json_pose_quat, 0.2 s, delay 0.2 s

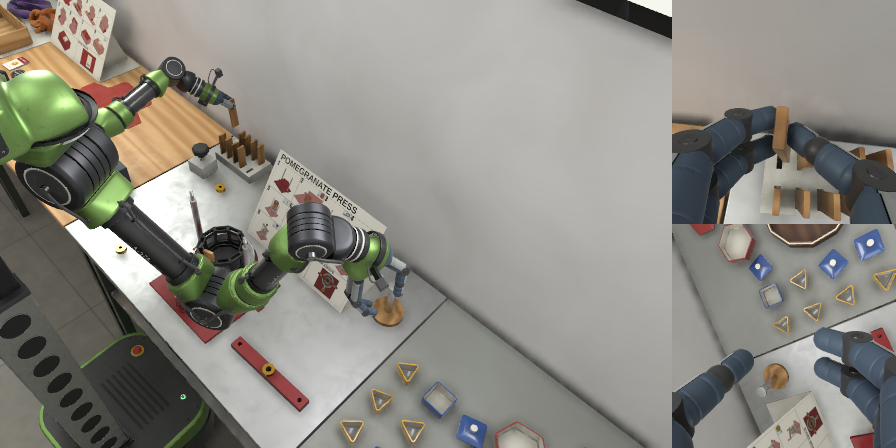R 354 -713 477, 14 -36 -92, -88 38 -28, 42, tips 0 -30 145, 12 29 147, -12 29 146. L 781 216 221, 71 0 -70, -2 -100 -3, 2, tips 0 9 145, 12 -11 146, -12 -10 147. Base. Camera -144 -953 1291, 53 39 -75, 65 -76 6
{"right": {"position": [0.354, -0.713, 0.477], "rotation": [0.036, 0.524, -0.829, 0.193], "gripper": 0.042, "thumb": [0.000, -0.030, 0.145], "index": [0.012, 0.029, 0.147], "middle": [-0.012, 0.029, 0.146]}, "left": {"position": [0.781, 0.216, 0.221], "rotation": [0.010, -0.923, 0.017, -0.385], "gripper": 0.002, "thumb": [0.000, 0.009, 0.145], "index": [0.012, -0.011, 0.146], "middle": [-0.012, -0.010, 0.147]}, "base": [0.000, 0.000, 0.000]}

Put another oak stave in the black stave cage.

{"right": {"position": [0.353, -0.713, 0.477], "thumb": [0.000, -0.031, 0.145]}, "left": {"position": [0.692, 0.145, 0.249], "rotation": [-0.098, -0.805, -0.100, -0.577], "gripper": 0.000, "thumb": [0.000, -0.007, 0.137], "index": [0.012, 0.002, 0.141], "middle": [-0.012, 0.003, 0.141]}}
